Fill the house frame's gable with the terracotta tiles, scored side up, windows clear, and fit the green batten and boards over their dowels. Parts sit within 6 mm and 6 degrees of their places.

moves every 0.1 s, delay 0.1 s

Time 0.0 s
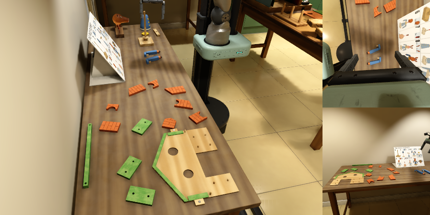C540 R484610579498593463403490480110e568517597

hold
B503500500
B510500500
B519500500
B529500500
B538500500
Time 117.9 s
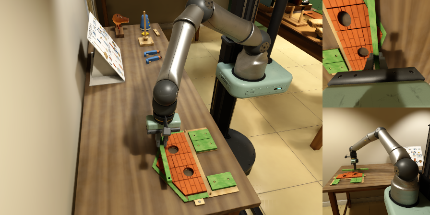C540 R504661387495600500402495481014e533562464

R556501490
R550503491500499499500
R542506493
R527509496500499499500
R514510498
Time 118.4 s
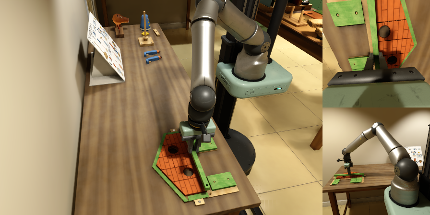C540 R529663383496600499402496479014e540557459

R505507499
R502503499
R500502500
hold
hold
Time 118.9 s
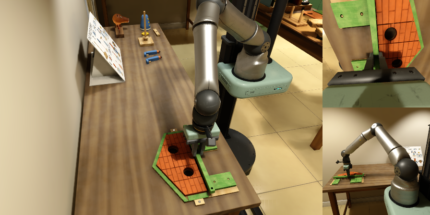C540 R530666382497600499402497479014e540557458

hold
R500501500
R500502499
R500504499
R499505500
R500506500
R500506500
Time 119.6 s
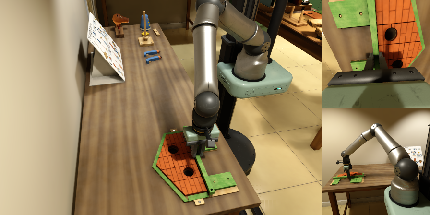C540 R530667382497600499402497479014e540558457

R500505500
R500504500
hold
hold
hold
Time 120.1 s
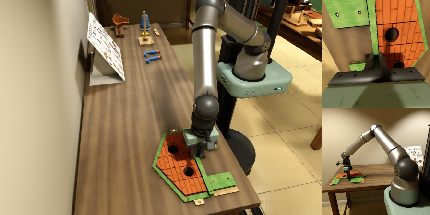C540 R530670382497600499402497479014e539560457

R500500500500500501510
R500500500500500501506
hold
hold
hold
hold
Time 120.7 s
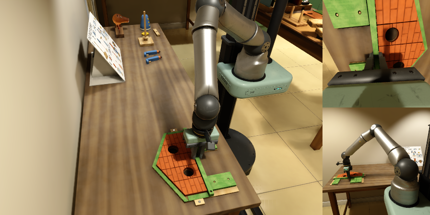C540 R530670382496600499402496479020e540559456

R500488500
R500467500
R500450501499501499500
R499442502496503498500
R499444504491507498540
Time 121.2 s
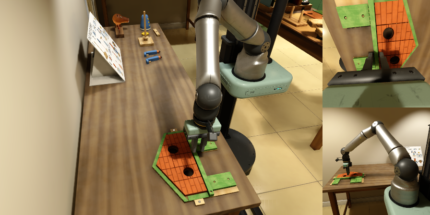C540 R530657382496600498402496480020e542553461

R498452507486511497540
R498465509482514497540
R497477510479516498540e507480546
R497486510478517499540e505486544
R496494510478517500513e512485535
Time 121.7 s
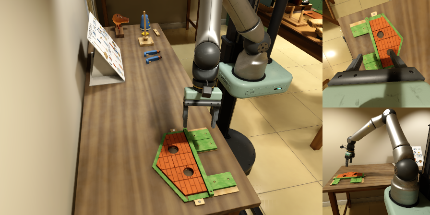C540 R529634386496596471400497503097e549538483

R498499509479517502500
R498501509481516503500
R499501507484513503500
R499500505489508502500
R499498503494505502500
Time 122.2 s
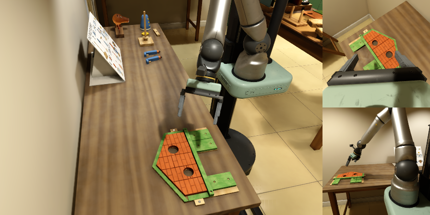C540 R528632391479578441406499534110e565526489

hold
hold
R498500500500500500500
hold
hold
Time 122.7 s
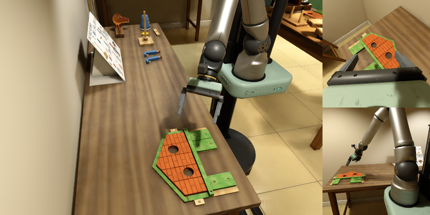C540 R527632392475574438407500538110e571524486

hold
hold
hold
hold
hold
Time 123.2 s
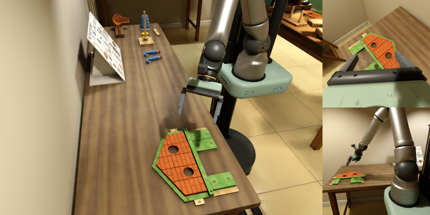C540 R527632392475574438407500538110e571524486

hold
hold
hold
hold
hold
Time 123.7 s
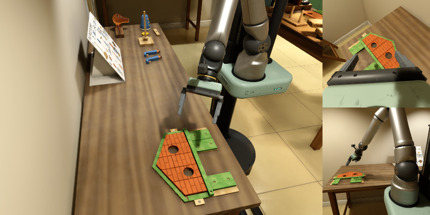C540 R527632392475574438407500538110e571524486

done
